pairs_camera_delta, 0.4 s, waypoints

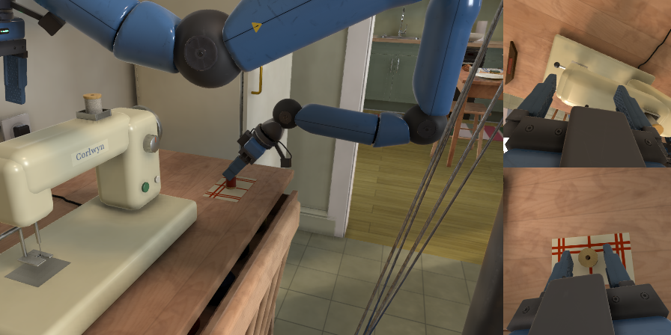R -53 8 1096, -64 64 42, 24 -36 90, 50. L -385 -96 592, -20 90 39, 14 -37 92, 94. Camera 470, 3 -93 -37

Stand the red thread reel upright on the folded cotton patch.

R: position x=+29 y=-55 z=-29 | L: position x=+0 y=+0 z=+0 rotation rx=-0.3 ry=+0.4 rz=+0.0
